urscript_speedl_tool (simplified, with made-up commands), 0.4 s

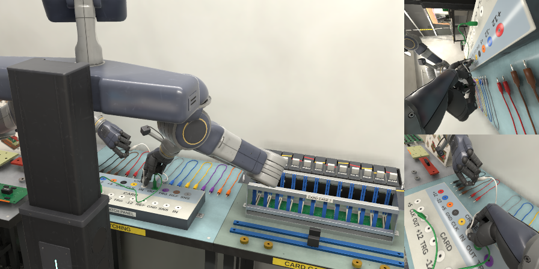R -186 725 1306, -41 87 -28, -26 18 95, 0, tips 9 36 124, 18 53 125, 7 45 63, -10 43 56, -22 42 51. L -251 688 1451, 74 61 27, -34 0 94, 0, tips 18 -38 106, 24 -51 107, 6 -45 63, -10 -43 56, -22 -42 51. Base. Camera 787, 0 39 92, 100 -1 0

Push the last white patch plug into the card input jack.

right: speedl(in_tool([0.003, 0.001, -0.005, 0.00, 0.00, 0.00]), a=5)
right: rq_move(255)
right: set_thumb([-0.003, -0.017, 0.010])
right: set_index([-0.003, 0.019, 0.012])
right: set_middle([0.000, -0.001, 0.003])
right: set_ring([0.000, 0.000, 0.000])
right: set_little([0.000, 0.000, 0.002])
left: speedl(in_tool([0.000, 0.000, 0.000, 0.00, 0.00, 0.00]), a=5)
left: rq_move(255)
left: set_thumb([0.000, 0.000, 0.000])
left: set_index([0.000, 0.000, 0.000])
left: set_middle([0.000, 0.000, 0.000])
left: set_ring([0.000, 0.000, 0.000])
left: set_little([0.000, 0.000, 0.000])
set_base([0.000, 0.000, 0.000])
